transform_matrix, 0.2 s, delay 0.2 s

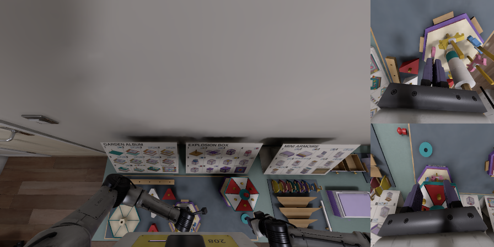R 22 -337 214, 0 0 -100, -25 97 0, 48. L 40 3 117, 0 0 -100, -100 0 0, 5. Base. Head 0 69. Camera 216 0 995, 36 0 -93, 0 -100 0
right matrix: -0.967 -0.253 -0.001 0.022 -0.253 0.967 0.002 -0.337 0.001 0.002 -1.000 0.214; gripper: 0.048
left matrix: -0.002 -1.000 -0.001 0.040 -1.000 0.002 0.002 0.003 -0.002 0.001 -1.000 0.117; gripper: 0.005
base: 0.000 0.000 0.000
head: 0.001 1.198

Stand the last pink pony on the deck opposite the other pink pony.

left matrix: -0.002 -1.000 0.000 0.040 -1.000 0.002 0.002 0.003 -0.002 0.000 -1.000 0.117; gripper: 0.024
